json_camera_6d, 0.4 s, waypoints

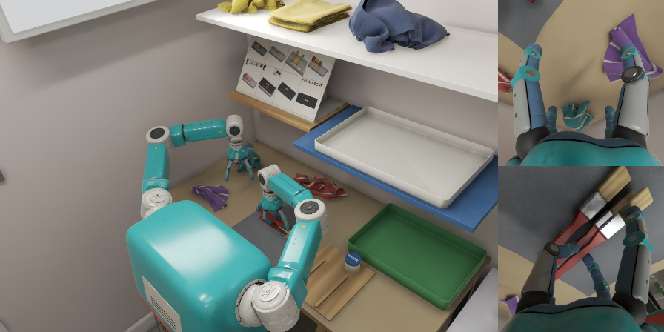R 93 207 1584, 9 80 59, -73 45 -51, 11, tips 0 -12 122, 78 0 121, 0 12 123, -81 0 119. L -37 18 1693, 8 80 59, -73 46 -51, 126, tips 0 73 123, 73 0 123, 0 -73 123, -73 0 123. Base. Camera 1153, -8 -80 -59
{"right": {"position": [0.093, 0.207, 1.584], "rotation": [0.680, 0.383, -0.625, -0.728, 0.454, -0.513], "gripper": 0.011, "thumb": [0.000, -0.012, 0.122], "index": [0.078, 0.000, 0.121], "middle": [0.000, 0.012, 0.123], "ring": [-0.081, 0.000, 0.119]}, "left": {"position": [-0.037, 0.018, 1.693], "rotation": [0.682, 0.386, -0.622, -0.727, 0.456, -0.514], "gripper": 0.126, "thumb": [0.000, 0.073, 0.123], "index": [0.073, 0.000, 0.123], "middle": [0.000, -0.073, 0.123], "ring": [-0.073, 0.000, 0.123]}, "base": [0.000, 0.000, 0.000]}

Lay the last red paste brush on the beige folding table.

{"right": {"position": [0.094, 0.218, 1.593], "rotation": [0.679, 0.387, -0.624, -0.729, 0.456, -0.511], "gripper": 0.000, "thumb": [0.000, -0.001, 0.115], "index": [0.076, 0.000, 0.122], "middle": [0.000, -0.006, 0.112], "ring": [-0.078, 0.000, 0.121]}, "left": {"position": [-0.037, 0.018, 1.693], "rotation": [0.682, 0.386, -0.622, -0.727, 0.456, -0.514], "gripper": 0.126, "thumb": [0.000, 0.073, 0.123], "index": [0.073, 0.000, 0.123], "middle": [0.000, -0.073, 0.123], "ring": [-0.073, 0.000, 0.123]}, "base": [0.000, 0.000, 0.000]}
